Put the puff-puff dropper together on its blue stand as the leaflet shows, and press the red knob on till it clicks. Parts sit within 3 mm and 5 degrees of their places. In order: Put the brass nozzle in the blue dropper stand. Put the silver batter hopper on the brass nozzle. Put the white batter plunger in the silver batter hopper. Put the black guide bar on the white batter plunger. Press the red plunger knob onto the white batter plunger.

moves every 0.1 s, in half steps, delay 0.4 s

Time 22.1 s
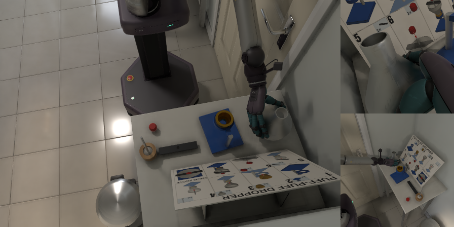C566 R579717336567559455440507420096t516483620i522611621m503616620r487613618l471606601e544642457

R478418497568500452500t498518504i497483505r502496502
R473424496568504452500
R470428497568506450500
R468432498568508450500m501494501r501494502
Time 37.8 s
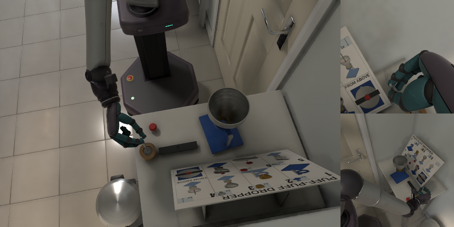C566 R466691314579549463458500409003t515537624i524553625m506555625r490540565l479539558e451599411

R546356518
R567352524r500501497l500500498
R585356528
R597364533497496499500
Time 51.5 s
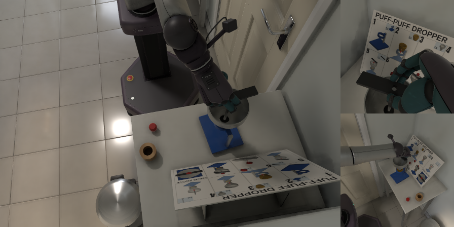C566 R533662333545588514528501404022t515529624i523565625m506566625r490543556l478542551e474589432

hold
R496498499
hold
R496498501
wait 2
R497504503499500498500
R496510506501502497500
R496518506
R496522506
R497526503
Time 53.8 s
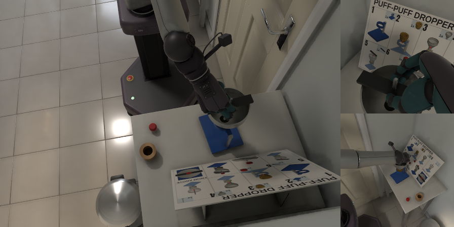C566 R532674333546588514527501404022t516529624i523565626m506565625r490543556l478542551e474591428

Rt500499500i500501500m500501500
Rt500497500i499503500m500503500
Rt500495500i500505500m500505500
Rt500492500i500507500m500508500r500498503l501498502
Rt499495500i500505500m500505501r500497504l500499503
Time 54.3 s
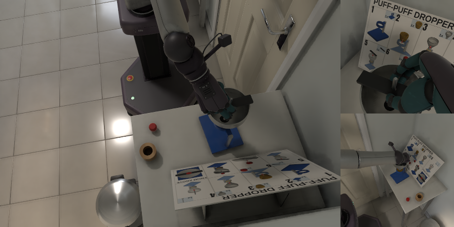C566 R532674333546588514527501404022t516528624i524565625m506565625r490543556l478542551e474591427

Rr500500505l500498506
Rr500500503
Rr500500502l500500502
Rr500500502l501500502
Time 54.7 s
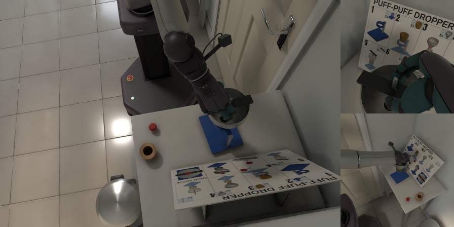C566 R532674333546588514527501404031t516524625i524570625m506570625r490543556l478542551e474591427

Rr500500502
Rr500500502l501499502
Rr500500502
Rl500500501
R492488501t500495500i500505500m500505500r500499501
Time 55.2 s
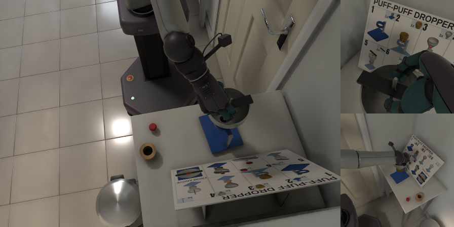C566 R532674333546588514527501404039t515520625i523573625m506573626r490541563l479539558e474591427

R478468497r500499501
R453444491506506500500
R422426486518516504500t500499500
R391436488530530509500
R364472497539544515500
R349522510538556519500
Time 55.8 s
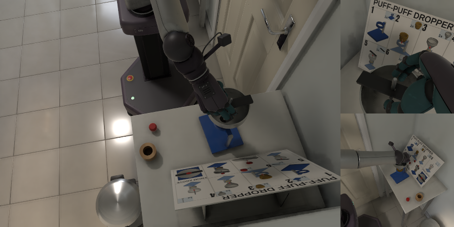C566 R532674333546588514527501404044t515518625i523576625m506576626r490541565l479539560e473590428

R349564521532566521500
R360596528519572519500
R370616535504574518500e519496525
R382626537490576514500
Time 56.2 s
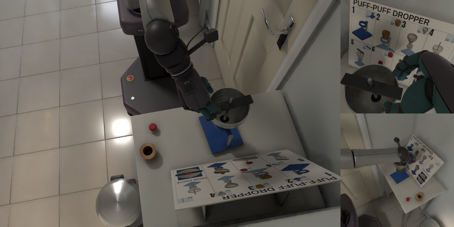C566 R517664331545587519514514402048t515516625i523578625m506578626r490540566l479539560e472589431

R393630540477576512500
R405628538466576505500
R415626537460572499500
R423620534454568494500
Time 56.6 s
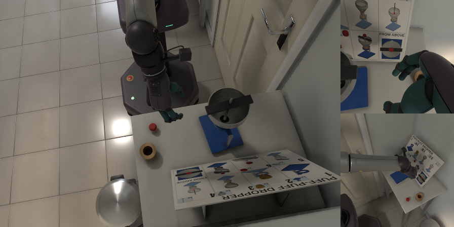C566 R494676334543589515475527407048t515516625i523578625m506578626r490540566l479539560e473588435

R430614532453566491500
R442602528457554491500
R458584518470538491500
R474560511482520496500
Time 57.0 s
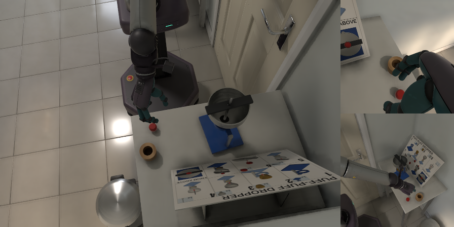C566 R478697339539591484438513422048t515516625i523578625m506578626r490540566l479539560e479589436

R487534504
hold
R497504503
hold
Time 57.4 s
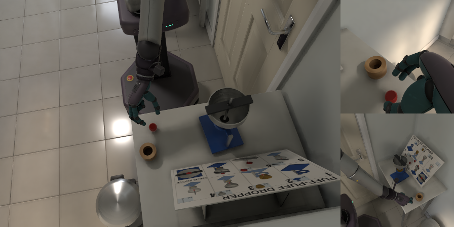C566 R469713341534581452417501444048t515516625i523578625m506578626r490540566l479539560e488596423

hold
R501514497
R504528492t500501500m500499500
R508542487t500509499i500496500m500496499l500500499
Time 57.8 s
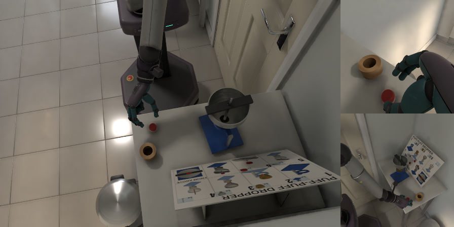C566 R467718341533579448415500447048t515516625i523578625m506578626r490540566l479539560e489599418

R509546484t500505500i500495500m500495500l501500500
R508542487i500495500m500496500
R506536492t500506499i500497499m500496499r500500499l500500499
R503524495t500503500i500496500m500495500r500500501l499500500
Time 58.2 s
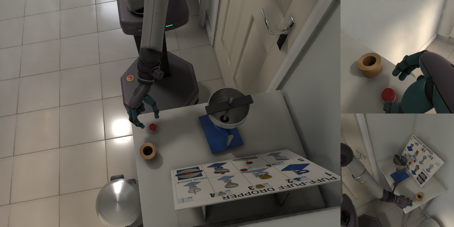C566 R468720341533579448415500447047t515516625i523578625m506578626r490540566l479539560e490601416

R501514497t500503500i500496500r500500501
Rt500502501m500496501l500500501
Rt500503500i500496500m500495500
Rt500504500i500496500m500495500l501500500
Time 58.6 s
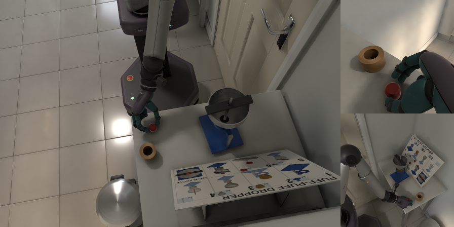C566 R469727338533579448415500447033t515524624i523572625m506572625r490540565l479539559e493606410

Rt500501500i500496500m500494500
Rt500508498m500496498r500500499
Rt502521494i499493498m500492497r500500497l500500498
Rt503529490i498489496m499489495l501500497
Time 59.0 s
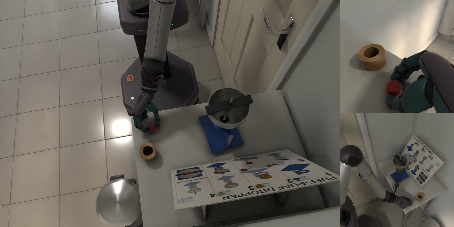C566 R469728338533579448415500447027t515526625i524568625m506567626r490540566l478539560e493608408

Rt502522493i499491497m499491496r500500497
R498488501t501522493i499489497m499489496r500500497l501501497
R499466503t502523493i499488497r500500497e499476530
R504428501t501522493i499489497r500500497l500500498e497452566
R513388502500498500500r500500497l500500498e496430607
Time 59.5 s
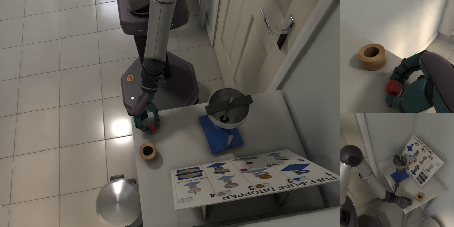C566 R470728338533579448415500447023t516528624i523567625m506565625r490540564l479539558e493608408

R529358499503492503500i498489497l500500498
R544342498508482506500t502521493r500501497l500501498
R560340497511470507500
R574344494511462507500t503524492i498487496m500487495l500501499
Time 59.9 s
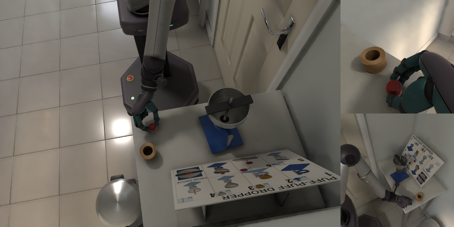C566 R470724338533579448415500447023t515528624i524567625m506565625r490540561l479540555e493605412

R584348493509454503500t503527490i498486496m500486494r499501499l500501499
R594354492507450502500t503530488i498484495m500485493
R601362492506446498500r500502499
R609372491501442496500
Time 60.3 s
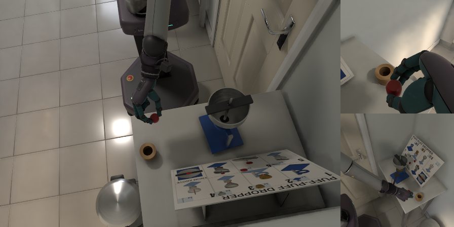C566 R476701338534582453420499440023t515528624i523567625m506565625r490541557l479541552e493593435

R618382488497440492500
R628392487494440489500
R633408487492444488500
R633428489492454490500
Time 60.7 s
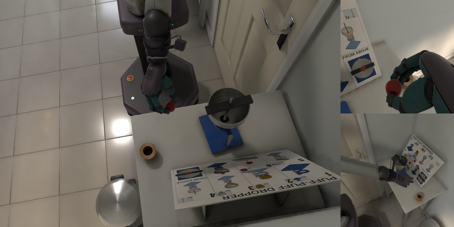C566 R491677337543584468438501421022t515529624i523567625m506565625r490542556l478542551e490589452

R621458491493468492500e524508477
R601488494
R575514496t502527490i498486496m499486494
R544526498t501521494i499489497m499489496
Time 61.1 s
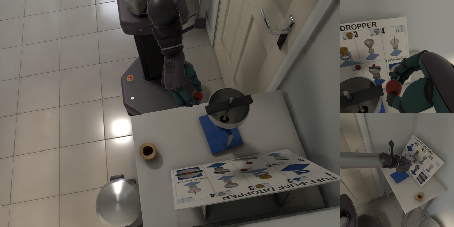C566 R511660335555582482467502406022t515529624i523567625m507565625r490543556l478542551e479586452

R522526501
R504518501t502521493
hold
hold
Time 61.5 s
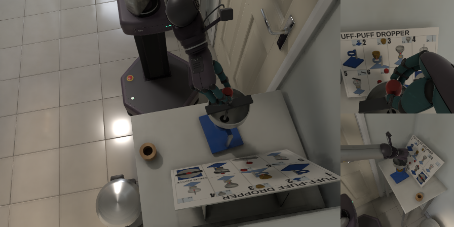C566 R529656334559580488480500402022t515529624i523567625m506565625r490543556l478542551e483587449

hold
hold
R497502505501500504500
R498506507503500508500
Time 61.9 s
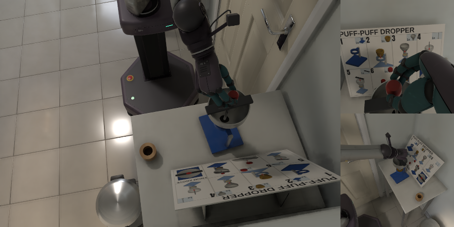C566 R532659333560579488480500402023t515529624i524567625m506565625r490543556l478542551e485588447

R498510507
R497514505502500506500
R497516503
R497518503
